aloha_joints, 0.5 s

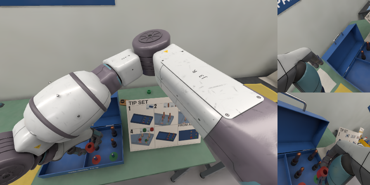R joints 118 -7 -104 117 -94 115 -5, 411 165 180, 1 -6 -100, 62 -78 5, 26, tips 21 35 153, 30 82 155, 6 82 154. L joints 80 110 -52 125 108 -52 -10, 487 497 357, 1 1 -100, -90 44 -1, 119, tips 22 14 152, 30 -130 154, 6 -130 154. Torso joints 480. Base. Head -10 42. Camera 198 -14 649, 73 -13 -67, -17 -98 0
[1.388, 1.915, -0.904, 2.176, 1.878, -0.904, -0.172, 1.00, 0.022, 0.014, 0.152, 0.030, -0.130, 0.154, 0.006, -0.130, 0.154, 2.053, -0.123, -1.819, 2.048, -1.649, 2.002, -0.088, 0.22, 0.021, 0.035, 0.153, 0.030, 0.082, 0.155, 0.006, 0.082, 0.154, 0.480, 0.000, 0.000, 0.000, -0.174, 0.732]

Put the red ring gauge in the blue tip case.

[1.389, 1.916, -0.904, 2.177, 1.879, -0.904, -0.172, 1.00, 0.022, 0.014, 0.152, 0.030, -0.130, 0.154, 0.006, -0.130, 0.154, 1.872, -0.152, -1.906, 1.952, -1.843, 2.012, -0.112, 0.10, 0.023, 0.049, 0.149, 0.029, 0.071, 0.152, 0.007, 0.077, 0.152, 0.480, 0.000, 0.000, 0.000, -0.173, 0.732]
